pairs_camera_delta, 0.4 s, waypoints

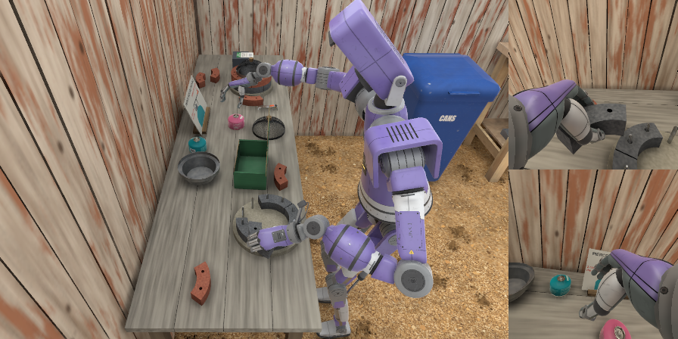R -112 -321 1692, -32 87 39, -93 -37 8, 69, tips 14 5 125, 21 89 126, 3 89 126, -13 89 122. L 12 233 1184, -41 33 85, 88 -11 47, 39, tips 15 -17 124, 20 -72 125, 4 -71 125, -12 -68 121. Base. Camera 1109, 1 -74 -67

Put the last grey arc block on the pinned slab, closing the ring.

R: position x=+0 y=+1 z=+1 rotation rx=+0.0 ry=+0.0 rz=+0.0 grip=-1 thumb thumb_x=+0 thumb_y=+0 thumb_z=+0 index index_x=+0 index_y=+0 index_z=+0 middle middle_x=+0 middle_y=+0 middle_z=+0 ring ring_x=+0 ring_y=+0 ring_z=+0 | L: position x=-30 y=-72 z=+63 rotation rx=+0.6 ry=+18.5 rz=+16.7 grip=-15 thumb thumb_x=+2 thumb_y=-41 thumb_z=-15 index index_x=+0 index_y=+23 index_z=-7 middle middle_x=+1 middle_y=+13 middle_z=-4 ring ring_x=+1 ring_y=+5 ring_z=-2 | base forward=+0 left=+0 turn_left=+0.0
